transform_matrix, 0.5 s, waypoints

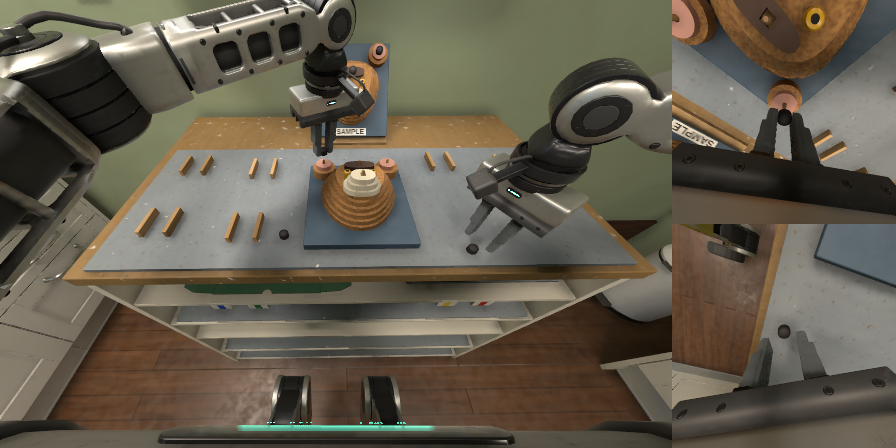R 341 -245 54, 0 0 -100, 86 51 0, 31. L 543 28 94, 13 7 -99, -51 86 0, 17. Base. Head 0 50. Camera 117 0 351, 64 0 -77, 0 -100 0
right matrix: -0.512 0.859 0.002 0.341 0.859 0.512 -0.003 -0.245 -0.003 0.000 -1.000 0.054; gripper: 0.031
left matrix: -0.854 -0.505 0.127 0.543 -0.500 0.863 0.072 0.028 -0.146 -0.002 -0.989 0.094; gripper: 0.017
base: 0.000 0.000 0.000
head: 0.001 0.872

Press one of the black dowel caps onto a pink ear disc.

right matrix: -0.512 0.859 0.001 0.341 0.859 0.512 -0.003 -0.245 -0.003 0.000 -1.000 0.054
left matrix: -0.852 -0.507 0.131 0.545 -0.502 0.862 0.073 0.029 -0.149 -0.003 -0.989 0.085; gripper: 0.000
